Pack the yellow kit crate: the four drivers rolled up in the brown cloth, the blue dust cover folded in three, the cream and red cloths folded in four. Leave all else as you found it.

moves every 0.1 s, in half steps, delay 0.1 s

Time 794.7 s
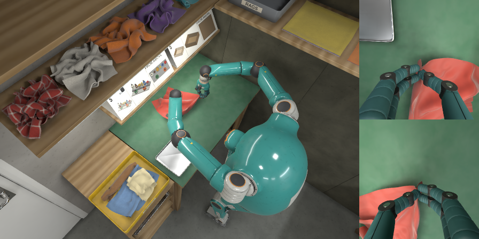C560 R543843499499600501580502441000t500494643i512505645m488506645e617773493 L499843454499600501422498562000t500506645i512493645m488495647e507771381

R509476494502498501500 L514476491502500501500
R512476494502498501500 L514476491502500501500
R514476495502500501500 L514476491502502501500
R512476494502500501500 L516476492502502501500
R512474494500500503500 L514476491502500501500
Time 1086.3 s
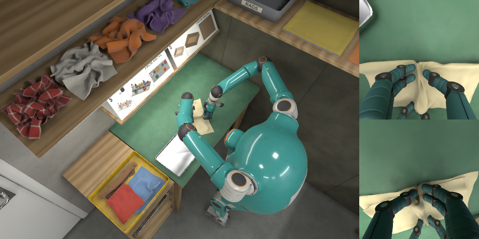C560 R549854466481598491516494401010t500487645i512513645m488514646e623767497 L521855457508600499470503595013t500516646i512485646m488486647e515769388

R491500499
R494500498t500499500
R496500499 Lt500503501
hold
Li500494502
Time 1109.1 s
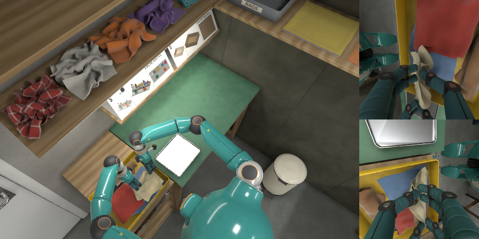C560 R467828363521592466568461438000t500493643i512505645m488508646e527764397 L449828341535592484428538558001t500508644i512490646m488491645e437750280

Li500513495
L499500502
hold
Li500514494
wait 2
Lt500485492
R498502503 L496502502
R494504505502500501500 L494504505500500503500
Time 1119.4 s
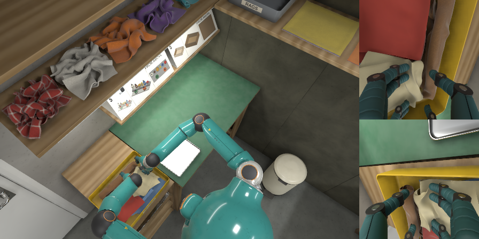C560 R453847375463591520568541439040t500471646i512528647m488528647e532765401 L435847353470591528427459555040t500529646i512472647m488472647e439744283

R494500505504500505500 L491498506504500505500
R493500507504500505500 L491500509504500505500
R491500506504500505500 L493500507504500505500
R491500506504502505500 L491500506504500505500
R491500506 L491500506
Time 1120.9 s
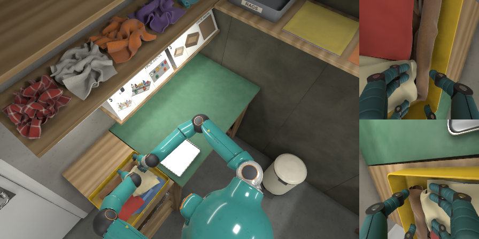C560 R448847379457586526564550442040t500471646i512528647m488528647e531766400 L430847357463587534431450552040t500529646i512472647m488472647e440745284

R498494503498500499500 L498494499497500498500
R498486503495500496500t500499500 L497484500495500496500i500499500
R499476502493498490500 L498474499491500491500
R506470499492496484500t500498500i500501500m500501500e497468498 L502470494488500486500t500501500m500499500
R514468495490496483500e500466500 L505468489489500485500i500499500
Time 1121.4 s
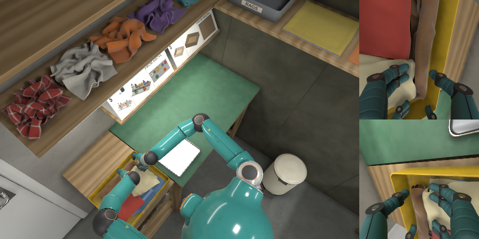C560 R447844380460589523566545441040t500471646i512528647m488528647e531764400 L430844357466589530429455554040t500529646i512472647m488472647e440743284

R519470491490496483500i500502500m500502500 L510472483489500485500t500502500i500499500m500498500
R521474491492496484500 L514474478489500485500
R522470494492496487500t500499500 L512470479491500486500i500498500
R522472494492496487500 L511472478491500489500
R521472495492498487500t500499500i500501500m500501500 L509472477491500489500t500501500m500499500
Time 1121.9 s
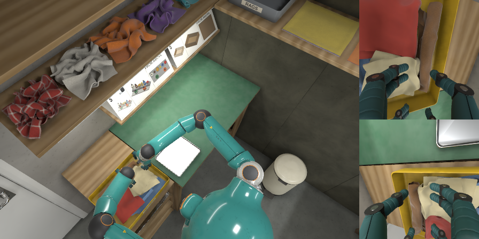C560 R453836378472595514574530440044t500469646i512530647m488530647e532757401 L433836352479595521424470558043t500531646i512471647m488470647e439737279

R521472495491498489500 L508472476493500490500
R521474495493500490500t500499500 L506474477493500490500m500499500
R522474494494500491500 L506474477493500490500
R522474496494500491500t500499500i500501500m500501500 L508474476494500491500t500501500i500499500m500499500
R522474496494500491500 L507474473494502491500
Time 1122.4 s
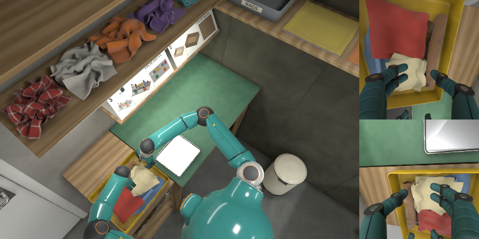C560 R459828376482598507577519439045t500468646i512531647m488531647e535753402 L435828346488598514422482560045t500532646i512469647m488469647e437734273

R524474495493500493500t500499500 L506474475494502491500
R524474495493500493500 L506474475496500492500
R521476495495500494500 L508476476495500494500
R518482496495500494500 L505480479495500494500
R513486499496500495500 L503486485
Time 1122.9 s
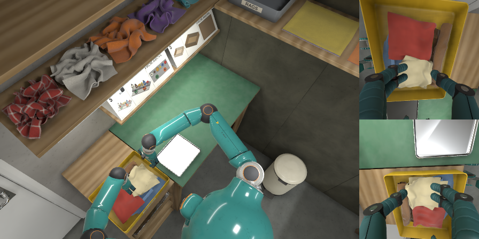C560 R465821375489599501578510439047t500467646i512531647m488531647e538749404 L437821339495599510421491561047t500533646i512469647m488469647e436731266

R506492499 L502494494
L501498498498500499500
hold
hold
R510496500501500498500t500499500i500502500m500501500 L501496491t500501500i500499500m500499500e504488495
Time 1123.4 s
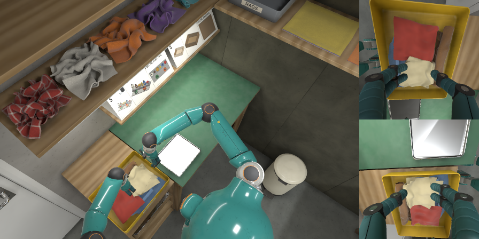C560 R467819374491600500578507438047t500467646i512531647m488531647e539748404 L438819337498600508421493561047t500533646i512469647m488469647e436730264

R521490498500500497500t500497500i500503500m500503500 L505490479498500499500t500503500i500497500m500497500
R534482497501500496500 L512482467497500498500
R545480496499500494500t500497500i500503500m500504500 L518480458496500499500t500503500i500496500m500496500
R548480495499498494500 L516480454496500499500t500502500
R550482496500498493500t500497500i500503500m500503500 L516482454494500498500t500503500i500497500m500497500
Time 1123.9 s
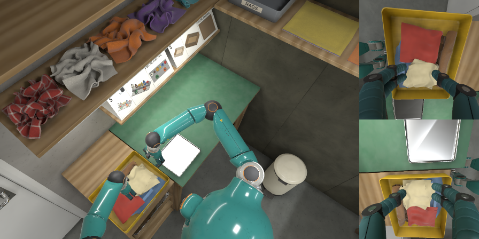C560 R474816373494600500579505438052t500465646i512534647m488534647e543746406 L440816330498600506421495561052t500535646i512466647m488466647e436726259

R550482496500500493500e529478508 L517482453494500498500
R550482496499500494500t500497500i500503500m500503500 L517484453494500498500t500503500i500497500m500497500
R551484495499500494500 L517484453494500498500
R551486495499500494500t500497500i500503500m500503500 L517486453495500496500t500503500i500497500m500497500
R550486496499500494500 L515488452495500496500
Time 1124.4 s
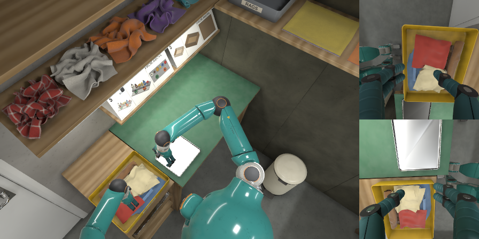C560 R488811372499600500579501439059t500461646i512537647m488537647e552741409 L445811317500600501421499561059t500538646i512463647m488463647e436721249

R551488497497500493500t500497500i500503500m500503500 L516488450495500496500t500503500i500497500m500497500
R551490497495500494500 L518488451496500495500
R551490497496500495500t500497500i500503500m500503500 L518490451496500495500t500503500i500497500m500497500
R551490497496500495500 L515490452496500495500
R551490497496500495500t500497500i500503500m500503500 L515490452496500495500t500503500i500497500m500497500e508496459
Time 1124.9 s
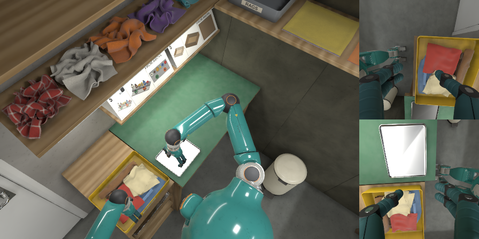C560 R502808371503600497579496439065t500458646i512540647m488541647e562739411 L450808303503600498421504561065t500542646i512459647m488459647e437720237

R551492497496500495500 L516492450495500494500e509494460
R551492497496500495500i500502500 L515494452t500502500i500498500m500498500
R541494498496500495500 L514494461495500496500
R528496498 L510496473
R514498501500500497500 L503498485
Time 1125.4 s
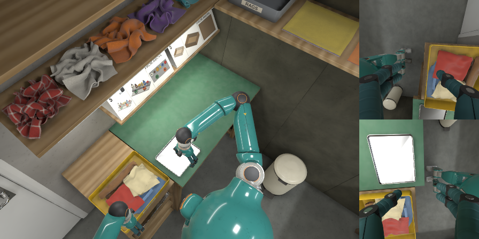C560 R515806370507600494579491439071t500456646i512543647m488543647e573737413 L454806291508600495421509561071t500545646i512457647m488457647e439719226

L501500496
R500500500
hold
R498500499
R488502499
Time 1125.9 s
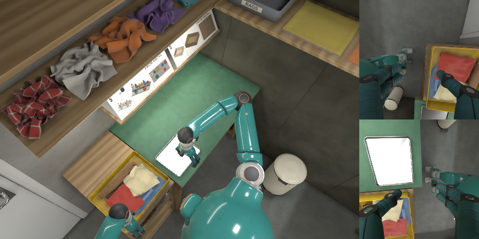C560 R517806370508599494579489439071t500455646i512543647m488543647e575737413 L454806289508599494421510561071t500545646i512456647m488457647e439720224

R476504500500502500500t500501500m500499500e478496496
R462508502500504500500t500505500i500497500m500497500
R450508501502506501500t500503500i500498500m500498500
R448512500500506500500t500506499i500495499m500495499
R446512500502506501500t500501500i500498500m500498500
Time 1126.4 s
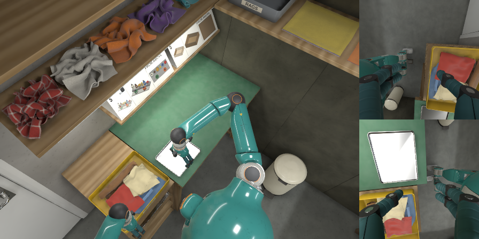C560 R508807370508599494577490437066t500459646i512542647m488541647e567737412 L454806289508599494421510561071t500545646i512456647m488457647e440719224

R447512501502506501500t500505500i500496500m500496500
R448514500502506501500t500500501i500500501m500500501
R448514500502506501500t500504500i500497500m500497500
R447516501502506501500t500501500i500499500m500499500
R447516501502508501500t500504499i500497499m500497499
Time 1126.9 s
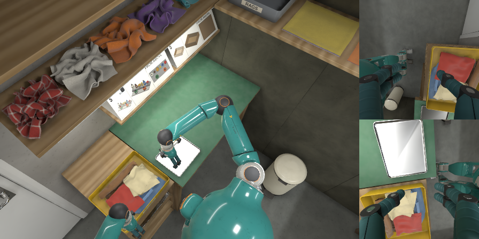C560 R493811370508600494573490432059t500462646i512538647m488538647e554741409 L454806289508599494421510561071t500545646i512456647m488457647e440719224

R448518500499508502500t500501500i500497500m500498500
R450520501499508502500t500504500i500497500m500497500
R450520501502508501500t500501500
R450520501502508501500t500504500i500497500m500497500
R450522501500508503500t500501500i500499500m500499500
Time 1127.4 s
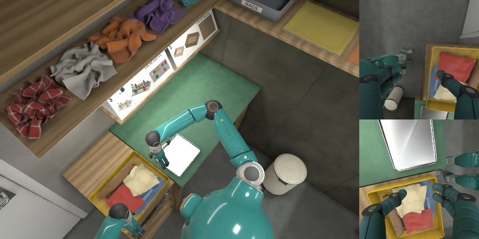C560 R479816371507600494568491427052t500466645i512535647m488535647e543745406 L454806289508599494421510561071t500545646i512456647m488457647e440719224

R452524502499508502500t500499500i500498500m500498500
R453524503500508500500t500501500i500499500m500499500
R453526503500508500500t500504500i500497500m500497500
R454528502500508503500t500502500i500497500m500497500
R457532501500510503500t500505499i500495499m500495499
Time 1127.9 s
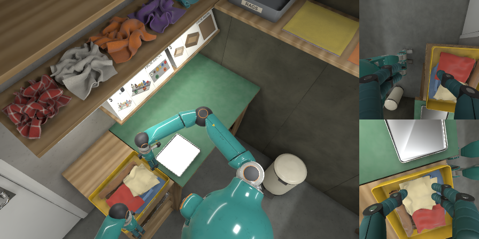C560 R466823372507600493562490422047t500469645i512532647m488532647e532750400 L454806289508599494421510561071t500545646i512456647m488457647e440719224

R460536501499510502500t500501500i500497500m500497500
R469544502500508500500t500504499i500497499m500497499
R479550502502506501500t500499500i500501500m500501500
R484550501i500500501m500500501
R488550499i500500501m500500501
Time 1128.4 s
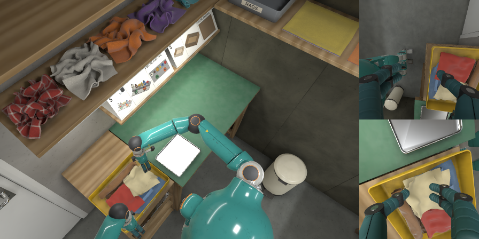C560 R457834372505600493556491418041t500471645i512529646m488529646e525758395 L454806289508599494421510561071t500545646i512456647m488457647e440719224

R493542500
R497530500
R500516500
hold
R500500500
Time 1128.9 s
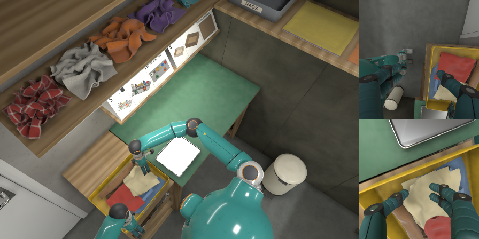C560 R456843372505600493556491418042t500470645i512529647m488529647e523764393 L454806289508599494421510561071t500545646i512456647m488457647e440719224

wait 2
R499504502
R500508503498498499500
R500512503
R500510503498498499500
R500510503498498499500
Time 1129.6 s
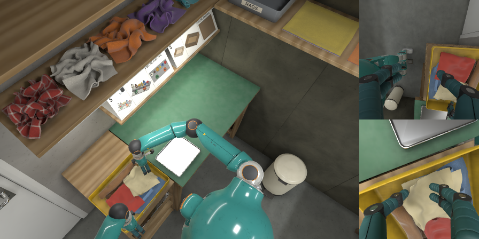C560 R456844372506600492557490418042t500470645i512529647m488529647e523765392 L454806289508599494421510561071t500545646i512456647m488457647e439719224

R500512503498498499500
R499512502498498499500
R499510502498498499500
R500510500498498499500
R500512500
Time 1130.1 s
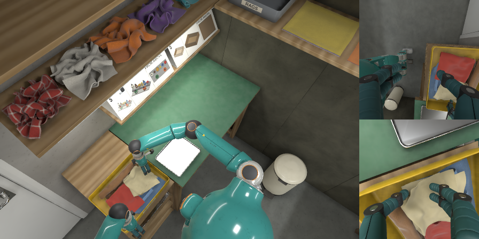C560 R456847373507599491558488420042t500470645i512529647m488529647e522767392 L454806289508599494421510561071t500545646i512456647m488457647e440719224

R500512500
R499512502
R499512502
R500510500
R500508500
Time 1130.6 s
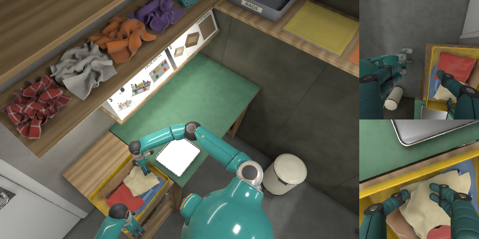C560 R456850373507599490559488420042t500470645i512529647m488529647e522769391 L454806289508599494421510561071t500545646i512456647m488457647e440719224

hold
R500502500
hold
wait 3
R500504500
R500506500
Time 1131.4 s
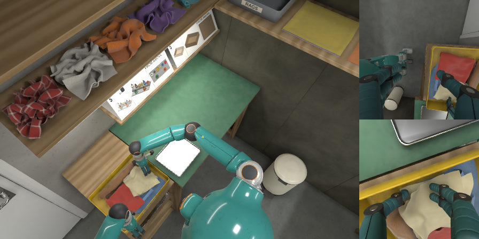C560 R456852373507599490559488420042t500470645i512529647m488529647e521770391 L454806289508599494421510561071t500545646i512456647m488457647e440719224

R501506498
R501506498
R501508498t500500501
R502510501
hold
R503508500498500499500
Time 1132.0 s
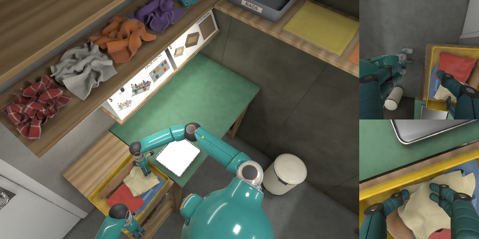C560 R456853373507599491559489420041t500471645i512529647m488529647e521771390 L455806289508599494421510561071t500545646i512456647m488457647e440719224

hold
hold
R501506498
hold
Rt500498501m500500499
R503506500
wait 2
Rm500500501
hold
R501506498500500500500t500498501
R503508500502500501500t500496501i500502500m500501500
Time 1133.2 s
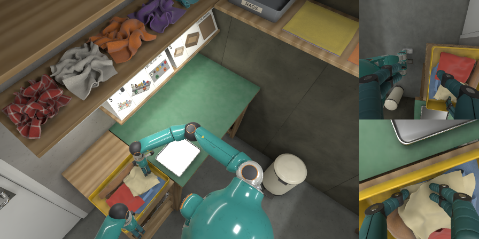C560 R456852373506599491559489420041t500471645i512529647m488529647e522771391 L454806289508599494421510561071t500545646i512456647m488457647e439719224

R504508498502498501500m500502500
R505506496502496501500t500493501i500503500m500504500
R505506496m500504500
R505506496500496500500t500492500i500504500m500506500
R504506498500496500500t500493500m500506500
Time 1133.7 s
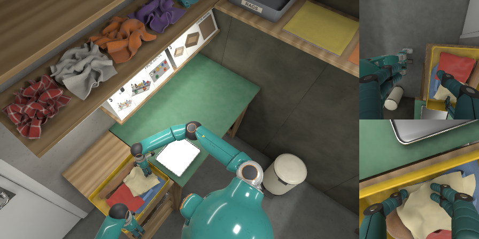C560 R457852372505600493560492421047t500467646i512531647m488531647e522770392 L454806289508599494421510561071t500545646i512456647m488457647e440719224

R504506498500496500500t500491500i500505500m500507500
R506506499500496500500i500503500m500507500
R506506499500496500500t500491500i500504500m500508500
R504506498t500492500i500504500
R504506498500496500500t500491500i500505500m500507500
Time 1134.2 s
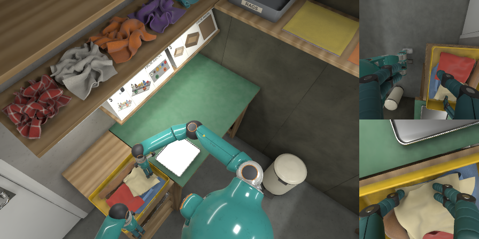C560 R458853372504600494563493423060t500461645i512536647m488539646e523769393 L454806289508599494421510561071t500545646i512456647m488457647e440719224

R504506498502496501500
R506506499t500492500i500505500m500506500
R506506499500496500500t500493500
R506506499500496500500t500492500i500506500m500506500
R506506499502496501500i500506500
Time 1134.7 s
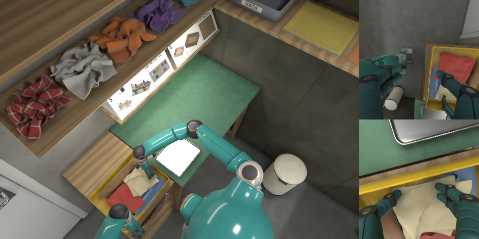C560 R459853371503600495566494425072t500454645i512541647m488545646e524769393 L454806289508599494421510561071t500545646i512456647m488457647e440719224

R503504500i500506500
R502502501t500495500m500503500
R502496501t500506500i500496500m500496500
R503488500t500514500i500490499m500490500
R500480500t500522499i500484499m500484500
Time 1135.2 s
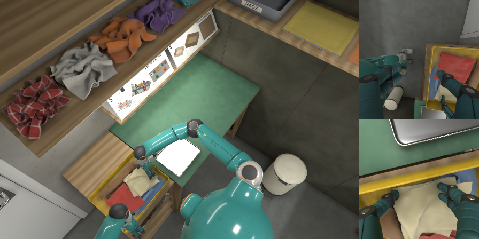C560 R459852371503600496567495426076t500452645i512543647m488547646e524768394 L454806289508599494421510561071t500545646i512456647m488457647e439719224

R500468500t500519498i500485498m500485499
R500460500t500493500i500508500m500505500
R500454500i500513501
R500458500
R500478500
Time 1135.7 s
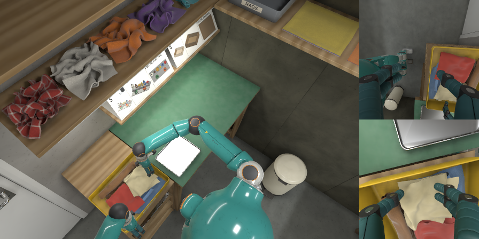C560 R459842371502600496567495426066t500458645i512541646m488542647e525763395 L454806289508599494421510561071t500545646i512456647m488457647e440719224

R500494500
hold
hold
R500490500500498500500
R503476500
R510462500500496500500
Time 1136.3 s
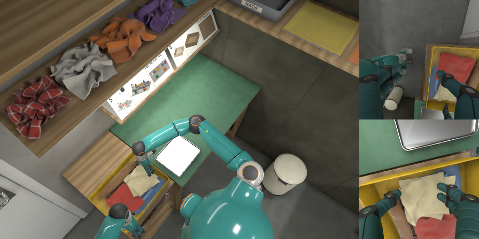C560 R459840371503600496567495426073t500455645i512544647m488544646e526761396 L454806289508599494421510561071t500545646i512456647m488457647e439719224

R516454499500494500500
R522450501501494498500
R527452500500494497500
R532454501500494497500
R534456500500494497500
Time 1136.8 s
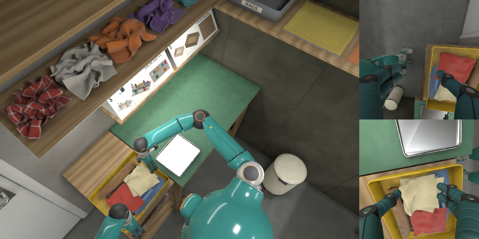C560 R464827371503600496571495430073t500455645i512544647m488544646e530753399 L454806289508599494421510561071t500545646i512456647m488457647e440719224

R537462500498494499500
R542466500
R546468501498496499500
R547470499
R550474499500496497500
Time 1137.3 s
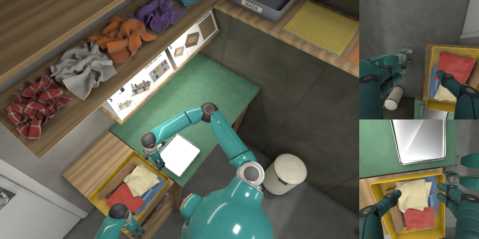C560 R475817371504600496574494433073t500455645i512544647m488544646e539746404 L454806289508599494421510561071t500545646i512456647m488457647e440719224

R550478499
R550480499498496499500
R552480500498496499500
R553482501498496499500
R554486500
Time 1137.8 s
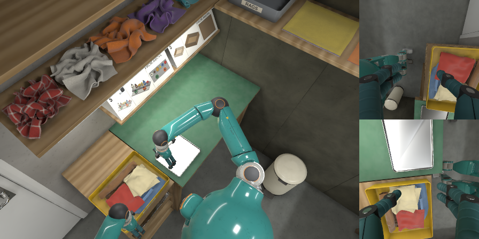C560 R489810370505600495576493436073t500455645i512544647m488544646e551742409 L454806289508599494421510561071t500545646i512456647m488457647e440719224

R554490500500498497500
R554490500498496496500e543484509
R554490500
R554490500
R554492500498498499500
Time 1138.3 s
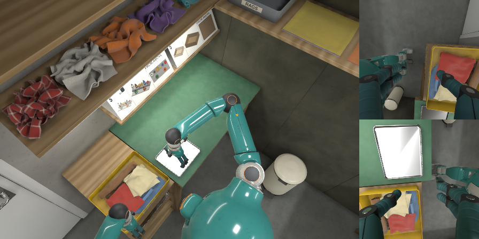C560 R504807370506600494578492438073t500455645i512544647m488544646e563739412 L454806289508599494421510561071t500545646i512456647m488457647e439720224

R552496500498498496500
R542498500498498496500
R532498501
R517500500
hold
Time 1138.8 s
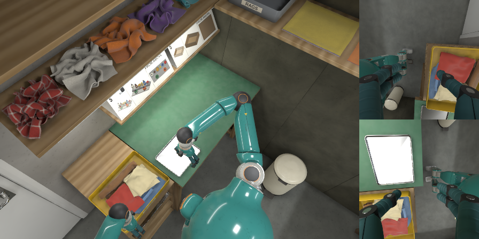C560 R516806370508599493579490439073t500455645i512544647m488544646e575737413 L454806289508599494421510561071t500545646i512456647m488457647e439720224

hold
hold
hold
hold
hold
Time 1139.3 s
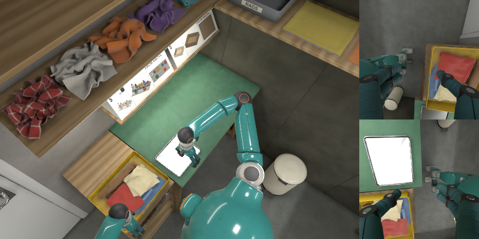C560 R517806370508599493579490439073t500455645i512544647m488544646e575737413 L454806289508599494421510561071t500545646i512456647m488457647e439720224

hold
hold
hold
hold
hold
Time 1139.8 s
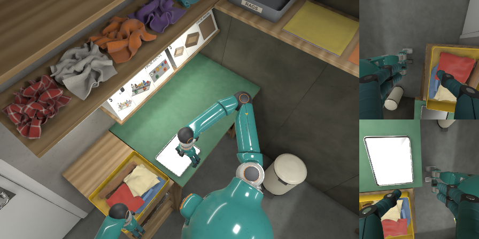C560 R517806370508599493579490439073t500455645i512544647m488544646e575737413 L454806289508599494421510561071t500545646i512456647m488457647e439720224

done
